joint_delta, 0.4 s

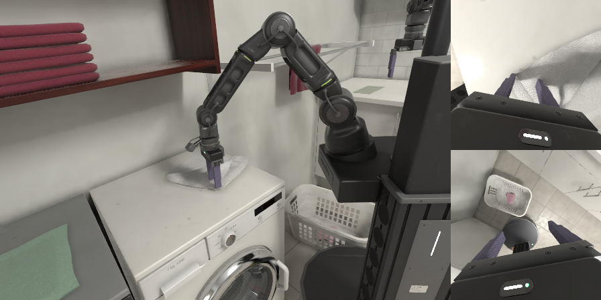R joints 91 -28 85 101 8 79 -8, 433 -197 1144, 0 0 -100, 0 -100 0, 110. L joints 77 11 -22 109 12 40 15, 20 633 880, 2 2 -100, 86 51 3, 53. Torso joints 580. Camera -745 458 1377, 89 14 -43, 11 -99 -10

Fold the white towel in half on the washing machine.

L503512502500509489493500
